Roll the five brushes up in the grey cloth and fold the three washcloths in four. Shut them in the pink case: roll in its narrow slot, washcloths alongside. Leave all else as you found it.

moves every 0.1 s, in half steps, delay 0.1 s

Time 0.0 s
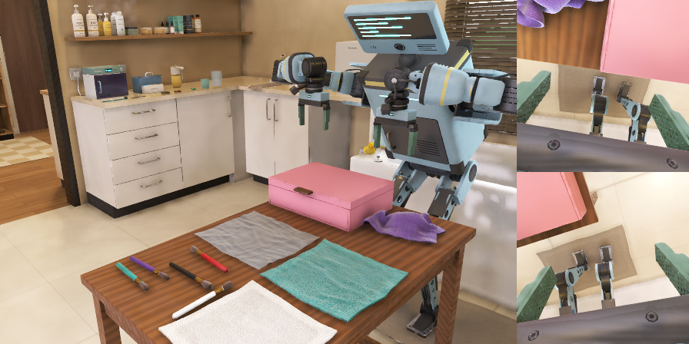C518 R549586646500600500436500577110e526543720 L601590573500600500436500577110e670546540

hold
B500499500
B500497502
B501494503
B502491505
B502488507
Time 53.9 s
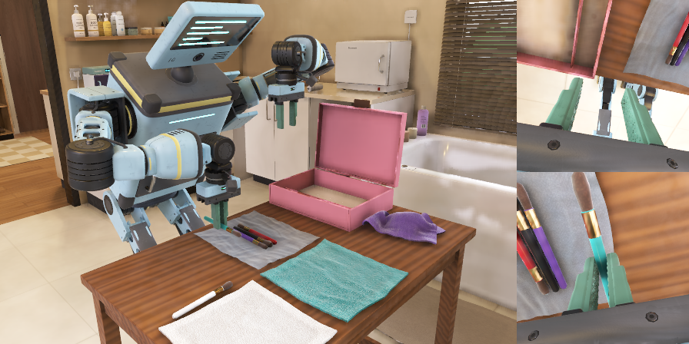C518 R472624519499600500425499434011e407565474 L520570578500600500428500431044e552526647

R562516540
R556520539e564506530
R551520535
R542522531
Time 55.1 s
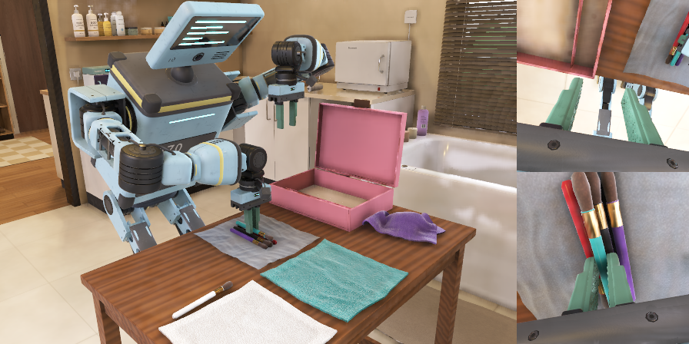C518 R492635532500600500424500435011e430572485 L519570578500600500428500431044e552526647

hold
hold
hold
hold
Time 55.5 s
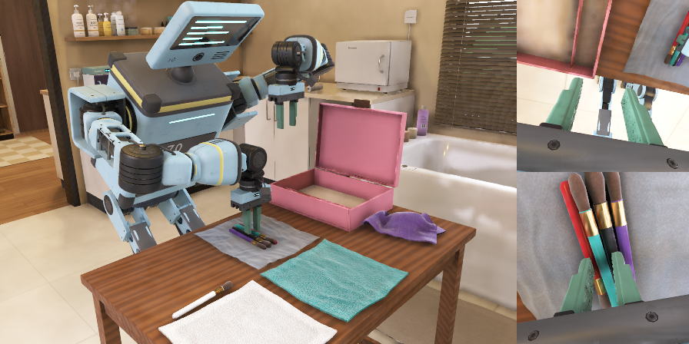C518 R492635532500600500424500435021e430572485 L519570578500600500428500431044e552526647

hold
R500478500
R500456500500500500503
R501450498500506500500
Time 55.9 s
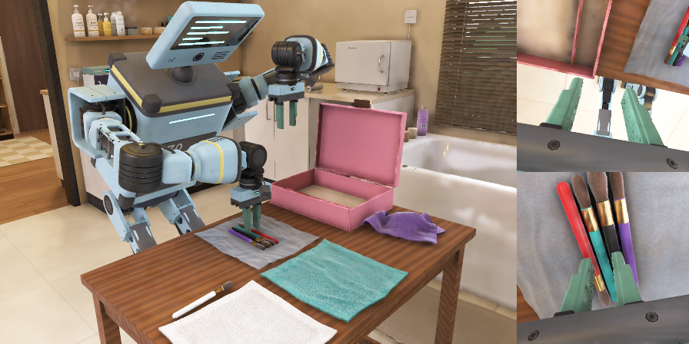C518 R492632532500600500424500435022e430571485 L520570578500600500428500431044e552526647

R499462494499516502500
R496474488500524500500
R490482479500528500500
R488486468500530500500
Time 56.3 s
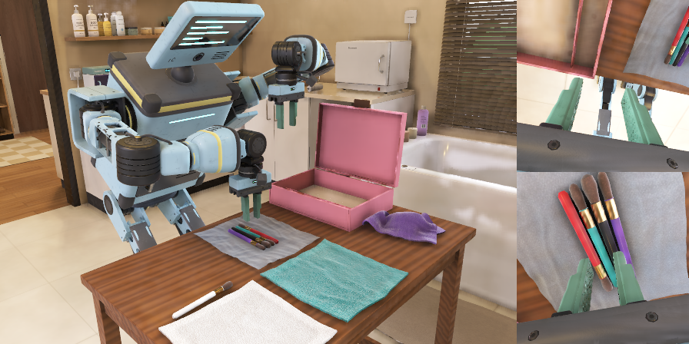C518 R491625531500600500417500445024e430567484 L520570578500600500428500431044e552526647

R487488459500530500500
R484490453500530500500
R482492449500528500500
R479492442500528500500
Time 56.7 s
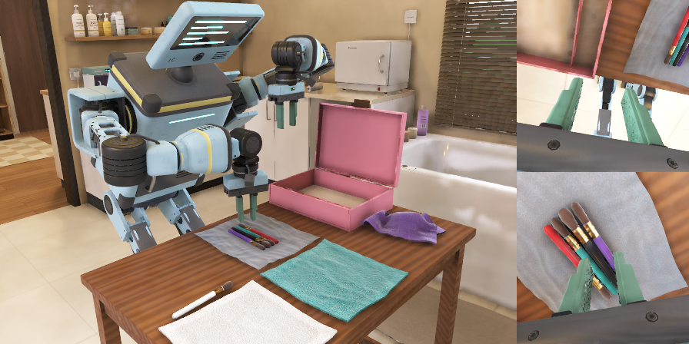C518 R488622521500600500406500465024e424566480 L520570578500600500428500431044e552526647

R479494439500530500503
R477494438500530500500
R477496435500530500500
R477498435500530500500
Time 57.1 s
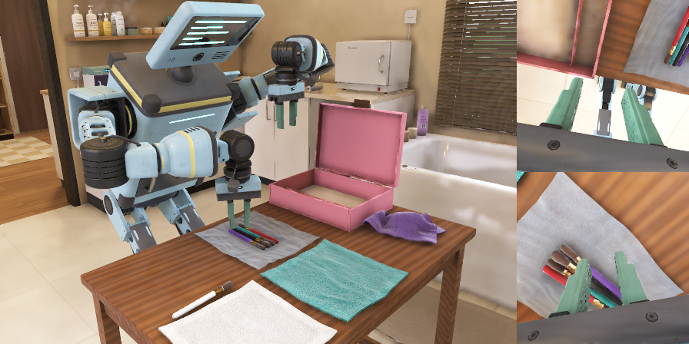C518 R484621508500600500401500486027e414565476 L520570578500600500428500431044e552526647

R478498436499530502500
R479498439499530502500e464490489
R479500442500530500500
R477502438500530500500
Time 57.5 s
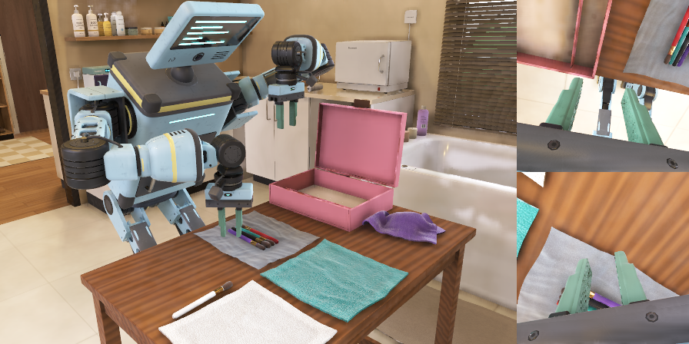C518 R478620493500600500401500512027e404564473 L520570578500600500428500431044e552526647

R476504432500530500500
R474506429500530500500
R472508425500530500500
R473512423500530500500
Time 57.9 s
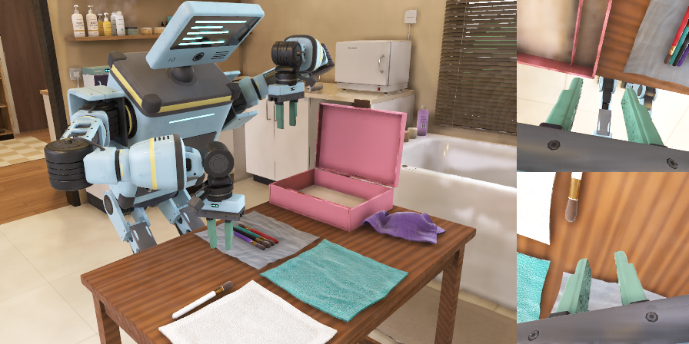C518 R474621480500600500405500531027e398564472 L520570578500600500428500431044e552526647

R475514424498528499500
R474518429497528501500
R475520434499530502500
R480522445500530500500
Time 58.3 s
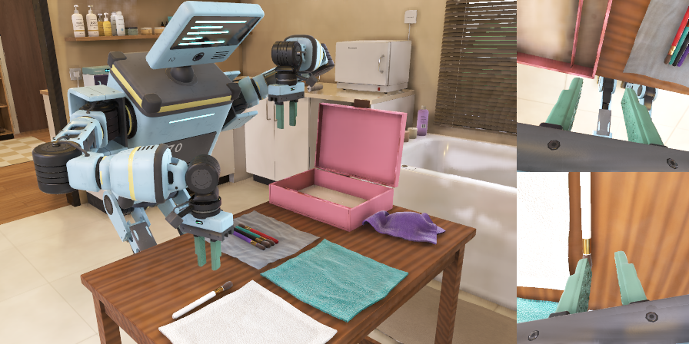C518 R468625464500600500414500551027e392565471 L519570578500600500428500431044e552526647

R485524455500530500500
R491526472498526499500
R496526485498522499500
R497528493
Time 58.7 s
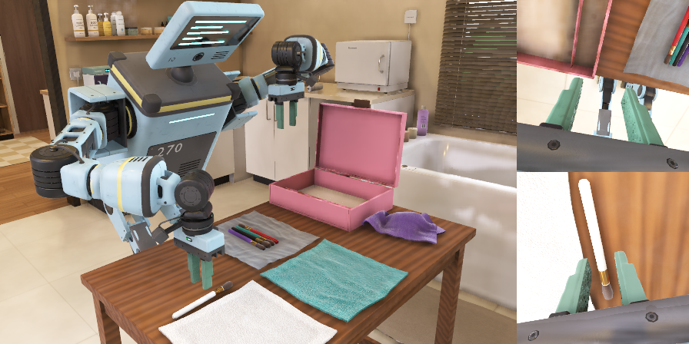C518 R465630456500600500426500568027e390568471 L520570578500600500428500431044e552526647

R498530499500504500500e504508501
R500520500e503498499
Re503498499
hold
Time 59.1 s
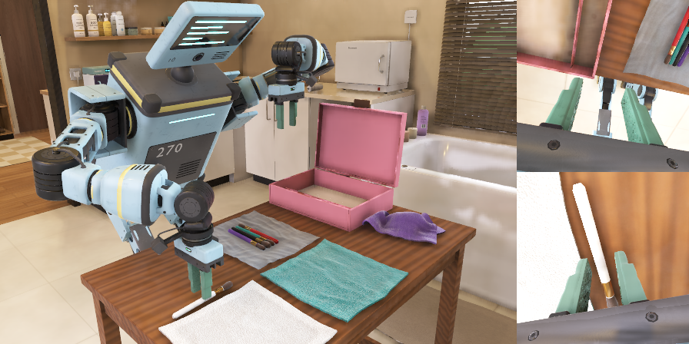C518 R465635455500600500429500571027e390569471 L520570578500600500428500431044e552526647

hold
R500510500
R500518500
R500522500
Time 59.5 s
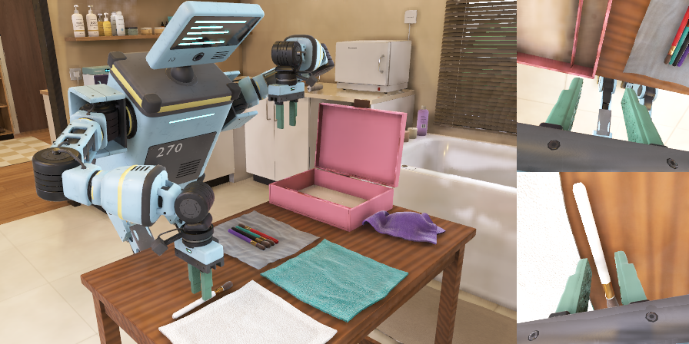C518 R465636455500600500429500570027e390569471 L519570578500600500428500431044e552526647

R500520500
hold
R500504500
hold
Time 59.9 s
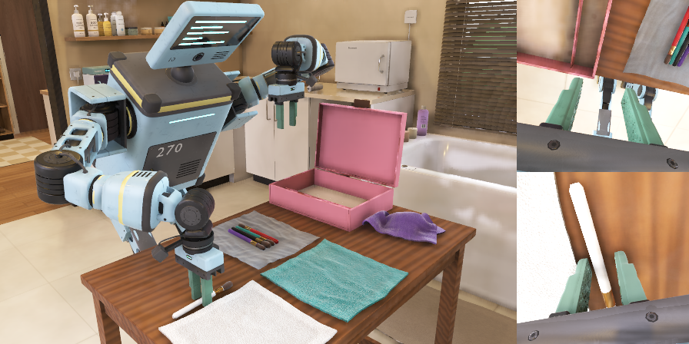C518 R465639455500600500429500570027e390571472 L519570578500600500428500431044e552526647

hold
R500500500500500500480
hold
hold
hold
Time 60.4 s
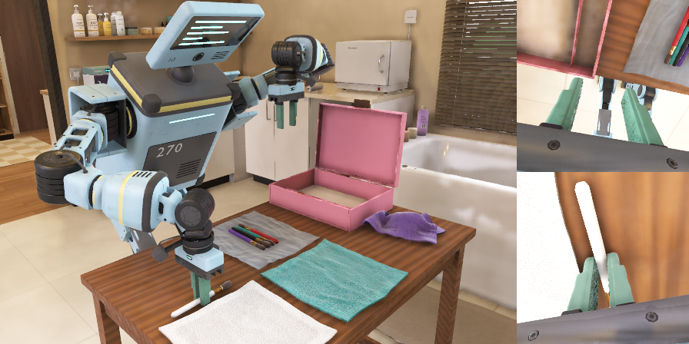C518 R465639455500600500429500570012e391571472 L519570578500600500428500431044e552526647

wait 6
R502476501
R505454503500498500500
R507448507501494498500
R508458510499488497500
